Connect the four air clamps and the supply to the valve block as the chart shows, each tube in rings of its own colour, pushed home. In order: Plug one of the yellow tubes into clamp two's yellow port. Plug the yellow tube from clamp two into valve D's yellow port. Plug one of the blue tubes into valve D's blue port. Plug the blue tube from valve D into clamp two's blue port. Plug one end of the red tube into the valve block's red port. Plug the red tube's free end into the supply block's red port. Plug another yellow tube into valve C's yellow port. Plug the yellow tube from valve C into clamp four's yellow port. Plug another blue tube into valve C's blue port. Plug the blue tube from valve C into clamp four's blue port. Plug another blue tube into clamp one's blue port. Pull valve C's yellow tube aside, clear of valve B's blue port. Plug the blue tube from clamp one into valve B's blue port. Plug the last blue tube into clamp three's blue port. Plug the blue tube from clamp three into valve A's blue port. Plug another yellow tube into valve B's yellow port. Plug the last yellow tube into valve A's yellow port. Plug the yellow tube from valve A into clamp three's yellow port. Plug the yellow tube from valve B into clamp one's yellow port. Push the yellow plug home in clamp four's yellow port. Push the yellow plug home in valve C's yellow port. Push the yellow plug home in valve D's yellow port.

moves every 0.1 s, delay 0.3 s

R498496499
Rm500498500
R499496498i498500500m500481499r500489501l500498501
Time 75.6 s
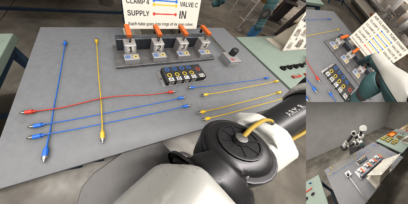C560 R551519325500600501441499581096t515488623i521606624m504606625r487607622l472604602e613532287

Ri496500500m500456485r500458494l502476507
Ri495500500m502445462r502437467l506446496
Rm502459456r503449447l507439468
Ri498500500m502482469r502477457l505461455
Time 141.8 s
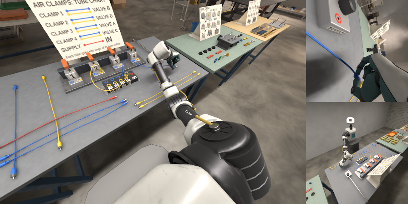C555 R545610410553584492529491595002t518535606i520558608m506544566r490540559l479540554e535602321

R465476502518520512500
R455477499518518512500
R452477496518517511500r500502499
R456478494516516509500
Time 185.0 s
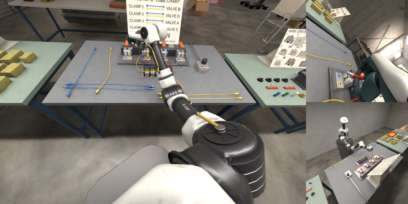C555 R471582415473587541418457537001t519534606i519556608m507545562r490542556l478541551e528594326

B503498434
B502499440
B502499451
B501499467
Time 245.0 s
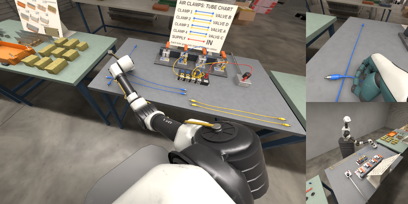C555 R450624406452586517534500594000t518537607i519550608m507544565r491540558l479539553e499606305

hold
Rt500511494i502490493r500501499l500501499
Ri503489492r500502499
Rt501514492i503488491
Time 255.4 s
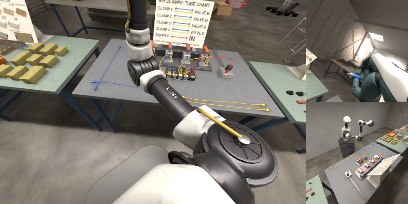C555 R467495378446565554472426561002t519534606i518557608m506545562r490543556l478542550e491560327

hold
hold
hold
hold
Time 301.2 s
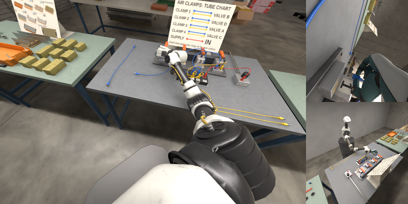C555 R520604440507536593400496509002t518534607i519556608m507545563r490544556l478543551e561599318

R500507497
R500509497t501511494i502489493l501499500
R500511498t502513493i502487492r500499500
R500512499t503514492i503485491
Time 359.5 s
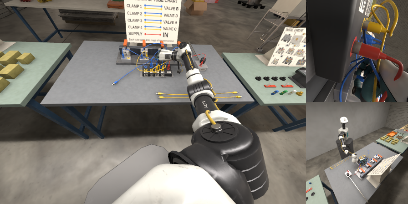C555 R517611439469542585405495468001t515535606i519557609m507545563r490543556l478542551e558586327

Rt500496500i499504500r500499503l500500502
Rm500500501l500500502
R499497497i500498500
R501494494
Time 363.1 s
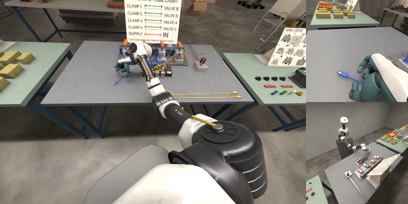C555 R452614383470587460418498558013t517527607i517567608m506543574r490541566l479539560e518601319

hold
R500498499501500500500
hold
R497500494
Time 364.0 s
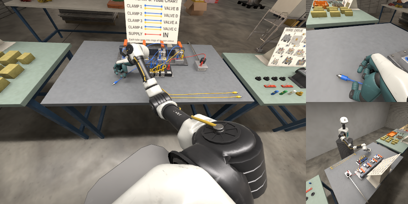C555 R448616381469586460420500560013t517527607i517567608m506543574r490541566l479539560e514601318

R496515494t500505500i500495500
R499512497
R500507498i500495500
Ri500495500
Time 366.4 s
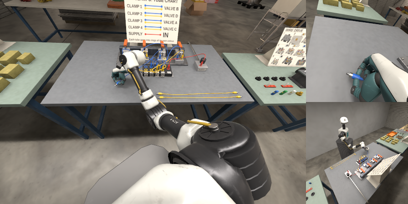C555 R451619367485596475415500552000t518534606i518556608m506543564r490541557l479540552e511611307

R531452499528501494500m500501500r500501499l500501499
R528449512529502495500
R525449521529502494500
R523457531528503492500
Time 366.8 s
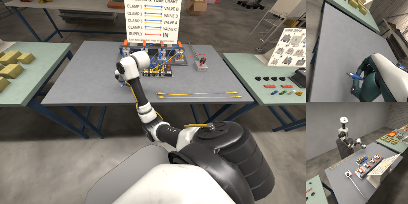C555 R464607360498599513413492548001t518534606i519556608m506545563r490542556l478541551e508618295

R521467540528504490500t502517490i504483489r500501500
R519483550526504486500
R519496556524504484500t502518489i504482488
R519510557521504482500
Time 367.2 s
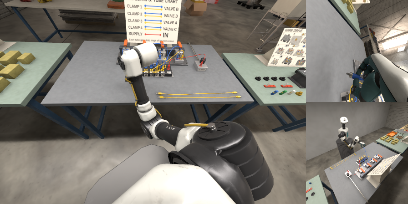C555 R475588372507586550413480546001t518534606i519556608m506545563r490543556l478542551e506616297

R519520554518503482500
R518526545514502483500
R517528537512501485500
R515528528510500488500
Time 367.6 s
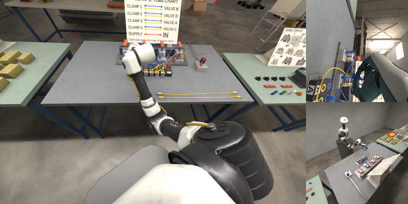C555 R483587396528562573412486546001t518534606i519556608m506545563r490543556l478542550e513615302

R512527520507499491500
R508524512504499494500
R505519506503500496500t502517490i504483489
R502511501t501514493i503486492m500500499r500500499
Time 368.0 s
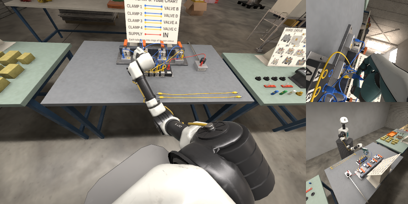C555 R490598411540543581411497545001t518534606i519556608m506545563r490543556l478542550e521617302

R500503499t501509496i502490495
hold
hold
hold
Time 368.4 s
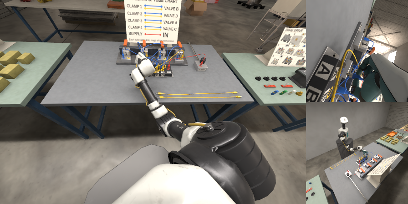C555 R492605414541539582411500545002t518534606i519556608m506545562r490543555l478542550e524619301

hold
R500498500
hold
hold
hold
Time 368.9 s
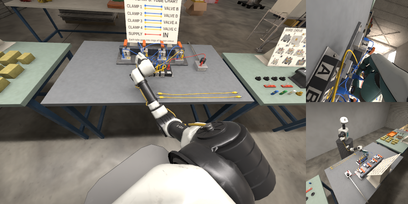C555 R492605414541539582411500545002t518534607i519556608m506545562r490543555l478542550e524619301

R500498499500500502500
R501499499500500504500
R501500499501500504500
R501501498501500504500
R501504498
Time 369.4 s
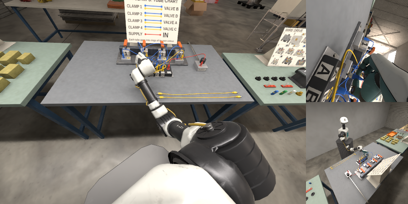C555 R492605414541539582411499545002t518534607i519556608m506545562r490543555l478542550e525619301

R500505499
R500506499
R500506499
R500507499
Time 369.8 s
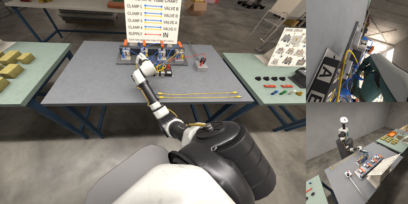C555 R492607414539541583411494545002t518534607i519556608m506545562r490543555l478542550e527620300

R500509499t501511495i502489494m500500501r500500501
R500511499t501513494i502487493
R500512499t502515492i502485491
R501511499t504516491i502483490
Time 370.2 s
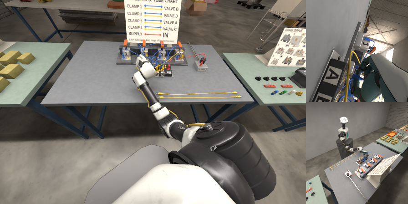C555 R492609415539541583411493545002t517534606i519556608m506545562r490543555l478542550e527620300

Rt505518490i502482488
Rt506519489i503480487
hold
hold
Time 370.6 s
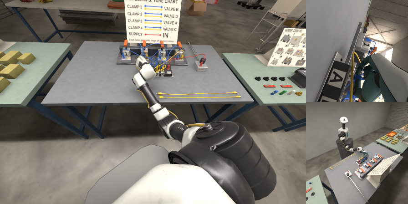C555 R492611415538540583411493545001t513535606i520556608m506545563r490543556l478542550e527621300

R501506498
R501507498
R501508498
hold
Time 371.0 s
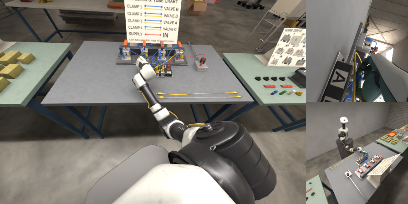C555 R492612415538541583411493545001t513535606i519556608m506545563r490543556l478542550e528621299

hold
R501503499
R501500499
R501498499
R500497498
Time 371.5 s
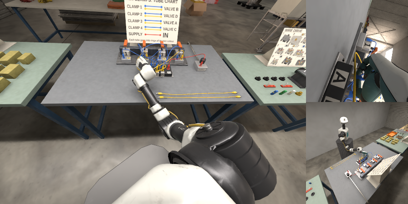C555 R492612415538540583411492545001t513535606i519556608m506545563r490543556l478542550e528621299

R500497498
hold
Rt505516491i503483489m500500499r499500499
Rt504512494i502487493r499501499l500501500
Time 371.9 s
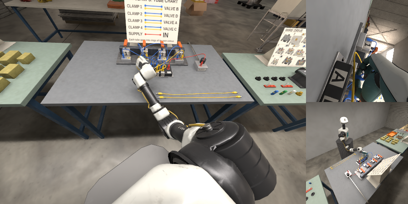C555 R492612414539541583411493545001t514535606i519556608m506545563r490543556l478542550e527621299

Rt504509495i502489494
Rt503506497i501494496m500499502r500499502l500499501
Rt502498499i498503498m500498507r500498506l501498505
Rt501494501i496509498m500500508r501496507l501497508
R500498499t501493500i497510499m500500509r500498507l501499505
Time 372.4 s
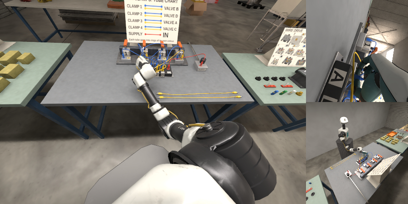C555 R492611414539541583411493545002t516534606i522556609m506545562r489544555l478542550e527621299

Rt500494501i498508500m500500506r500499505
Rt500498500i499503500l500500502
Rr500500502
R500498498i500499500
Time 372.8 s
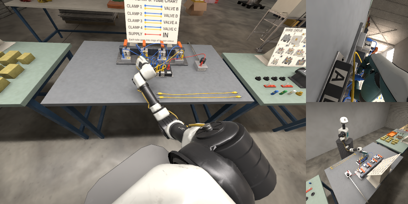C555 R492611414539541583411494545012t517528606i518566607m506544572r490540563l479540557e527621299

R498496495
R496494491l501500501
R494492487
R493489484
R492482484499500502500
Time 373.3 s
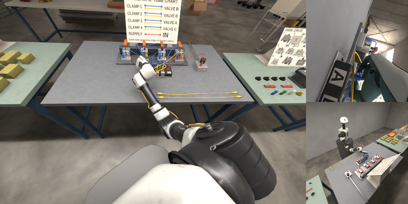C555 R492611414539541583411494545013t517527607i517567608m506544574r490540566l478539559e527621298

R491475484496501505500
R489471481492502510500
R487471476489503515500
R486471472486503519500
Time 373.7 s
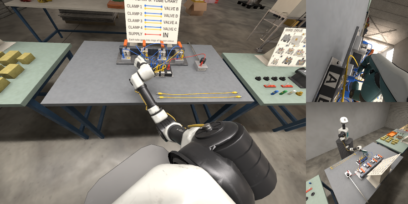C555 R490607408538542582411493545013t517527607i517567608m506544574r490540566l479539560e524622296

R486470469484504522500
R486468467483504523500
R488469467483503521500
R491474468484502518500
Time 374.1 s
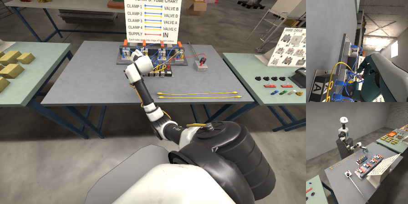C555 R485597399531560574415483550013t517527607i517567608m506544574r490540566l479539560e518619298

R493482470486502515500
R494491474487502512500
R495496479488502509500
R497498487493501505500
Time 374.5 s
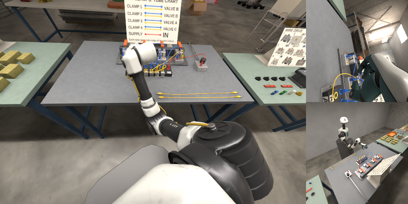C555 R479586385512582556424471559013t517527607i517567608m506544574r490540566l479539560e511615302

hold
R500499498
hold
hold
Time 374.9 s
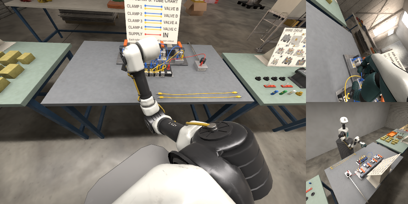C555 R477584376501591542430470565013t517527607i517567608m506544574r490540566l479539560e509613303

R500498499500500500500
B500500496
B501500487
B502499473
B503499458
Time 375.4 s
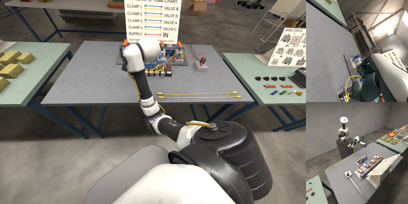C555 R477584376501591542430471565013t517527607i517567608m506544574r490540566l479539560e510614303

B504499445
B505499436
B505498429
B505498425
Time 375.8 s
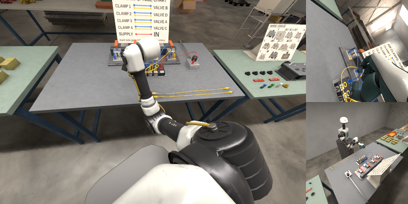C555 R477584376501591542430471565013t517527607i517567608m506544574r490540566l479539560e508613303

B506498424
B506498427
B505499431
B504499440
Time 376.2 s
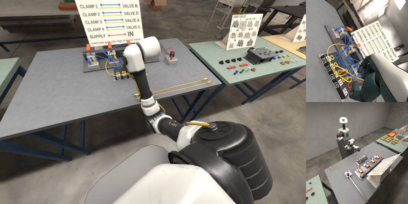C555 R477584376501591542430471565013t517527607i517567608m506544574r490540566l479539560e508614303

B503499451
B503499465
B502499479
hold
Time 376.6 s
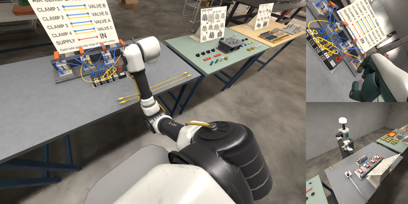C555 R477584376501591542430470565013t517527607i517567608m506544574r490540566l479539560e508614303

hold
hold
hold
hold
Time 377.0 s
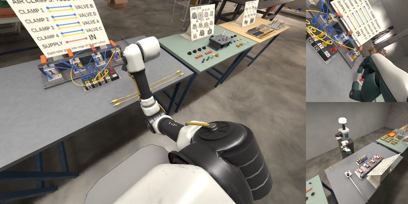C555 R477585376501591542430471565013t517527607i517567608m506544574r490540566l479539560e510614303

hold
R499508494495502503500
R498520489489504506500
R496530486483505510500
R492535486480505512500
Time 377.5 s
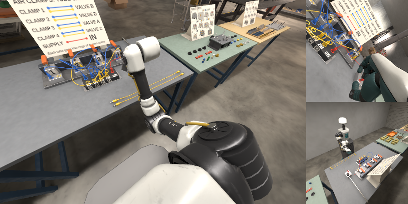C555 R477584376501591542430471565013t517527607i517567608m506544574r490540566l479539560e510614303

R489538485477505515500
R488538484476505516500
R490535481476506516500
R493530478478506515500
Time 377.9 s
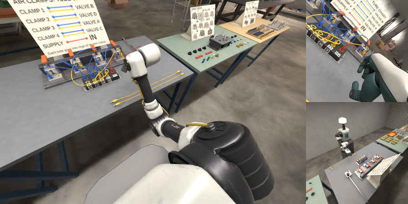C555 R475596371491597522438477575013t517527607i517567608m506544574r490540566l479539560e516617300

R500522475481505514500
R506513472484505512500
R511504472489504509500
R511498474494503506500
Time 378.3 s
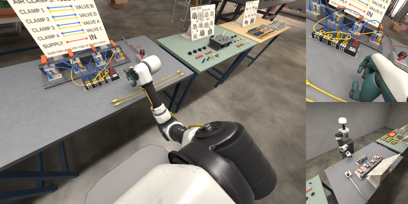C555 R470612362470595490448492585013t517527607i517567608m506544574r490540566l479539560e529622296

R507496483497501503500
hold
hold
R499499499
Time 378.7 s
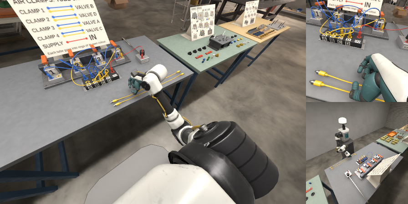C555 R473615351456587477453500588013t517527607i517567608m506544574r490540566l479539560e546624292

R498499498
R491501495501499500500
R482504492
R475509490500498500500
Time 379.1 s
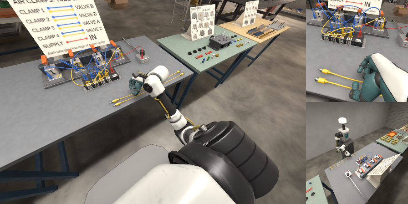C555 R473615350456586476453501588013t517527607i517567608m506544574r490540566l479539560e548624291

R475513490500497500500
R482516492
R490516495t500505500i500495500
R497514497
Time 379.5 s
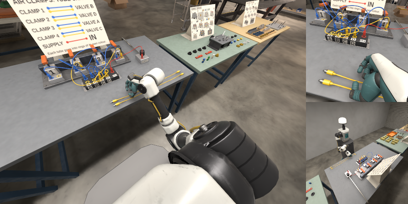C555 R467617347456586476452500588013t517527607i517567608m506544574r490540566l479539560e535627286

R499510498i500495500
R500505498i501495500
Rt500501500i500495500
R499501499t500502500i501495500
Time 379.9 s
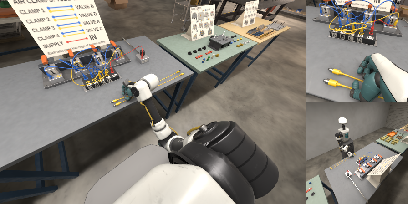C555 R462624346456586475450500587008t517531607i518563608m506543574r490540566l479539560e528629279

Rt500503500i501495500
Rt500504500i501495500
Ri500495500
Rt499504500i500496500
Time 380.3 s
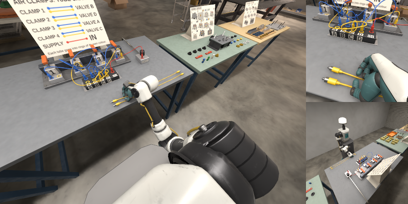C555 R462625346456586475450500587004t518532606i518558608m506543574r490540566l479539560e528629278

Ri500496499
Rt499504500i500496499
R499499499i501496499
R499496500t499502500
